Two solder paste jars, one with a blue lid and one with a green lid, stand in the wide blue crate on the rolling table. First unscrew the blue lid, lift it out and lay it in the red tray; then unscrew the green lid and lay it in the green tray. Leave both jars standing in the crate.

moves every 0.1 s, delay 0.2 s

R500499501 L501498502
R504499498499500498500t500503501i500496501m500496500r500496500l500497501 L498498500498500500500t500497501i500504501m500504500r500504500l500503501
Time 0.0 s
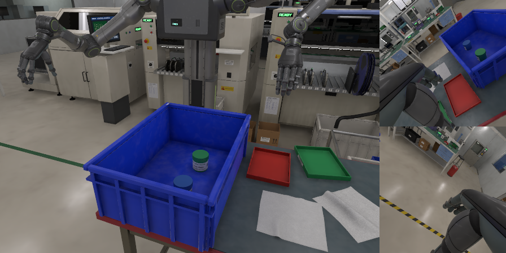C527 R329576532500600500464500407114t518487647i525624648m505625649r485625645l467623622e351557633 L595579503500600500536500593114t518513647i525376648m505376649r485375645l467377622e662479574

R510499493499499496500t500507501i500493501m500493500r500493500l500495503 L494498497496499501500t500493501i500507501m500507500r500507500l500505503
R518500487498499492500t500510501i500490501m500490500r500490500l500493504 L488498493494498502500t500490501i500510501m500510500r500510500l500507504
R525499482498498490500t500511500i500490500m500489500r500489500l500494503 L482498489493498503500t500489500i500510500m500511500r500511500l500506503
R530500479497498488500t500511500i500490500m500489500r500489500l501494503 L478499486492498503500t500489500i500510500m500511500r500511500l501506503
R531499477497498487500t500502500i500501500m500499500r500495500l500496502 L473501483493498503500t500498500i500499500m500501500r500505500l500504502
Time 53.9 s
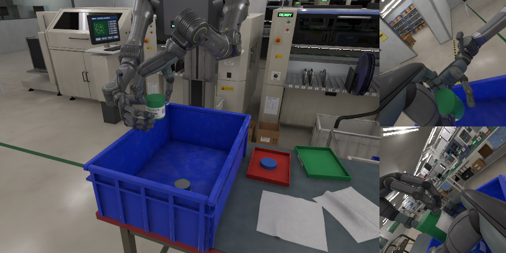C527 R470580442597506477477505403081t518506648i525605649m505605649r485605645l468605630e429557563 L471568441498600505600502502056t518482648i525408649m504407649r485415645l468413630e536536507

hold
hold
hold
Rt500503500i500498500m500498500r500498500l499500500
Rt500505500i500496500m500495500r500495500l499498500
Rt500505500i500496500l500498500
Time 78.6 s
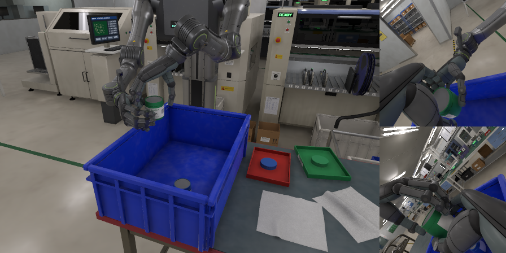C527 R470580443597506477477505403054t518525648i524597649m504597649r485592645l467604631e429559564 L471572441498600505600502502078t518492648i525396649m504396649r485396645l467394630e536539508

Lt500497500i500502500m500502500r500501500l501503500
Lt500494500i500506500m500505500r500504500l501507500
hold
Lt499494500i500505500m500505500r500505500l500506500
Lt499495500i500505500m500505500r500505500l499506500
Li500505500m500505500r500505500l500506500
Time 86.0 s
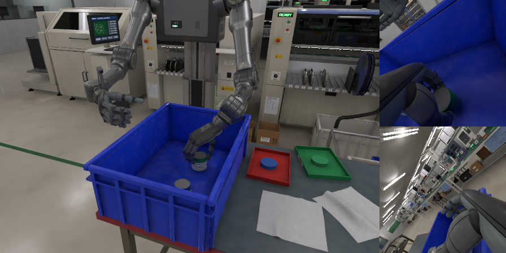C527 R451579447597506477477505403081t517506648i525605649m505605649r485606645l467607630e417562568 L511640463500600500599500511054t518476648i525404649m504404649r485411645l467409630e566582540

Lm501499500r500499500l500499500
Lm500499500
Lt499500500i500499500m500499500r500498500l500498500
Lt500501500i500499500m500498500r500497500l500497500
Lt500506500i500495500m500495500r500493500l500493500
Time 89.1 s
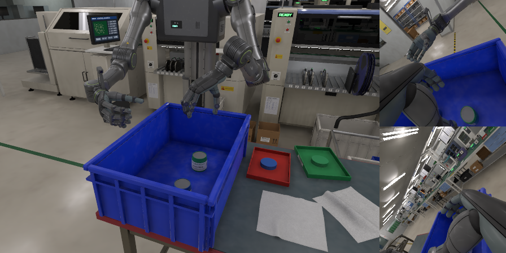C527 R451579447597506477477505403081t517506648i525605649m505605649r485606645l467607630e417562569 L511590463500600500599500511081t518494648i525395649m505395650r485395645l467393630e574570527

hold
hold
hold
hold
hold
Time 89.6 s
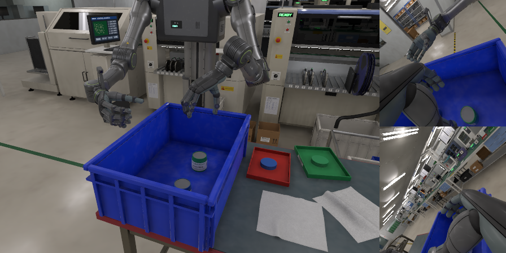C527 R451579447597506477477505403081t517506648i525605649m505605649r485606645l467607630e417562569 L511590463500600500599500511081t518494648i525395649m505395650r485395645l467393630e574570527

done
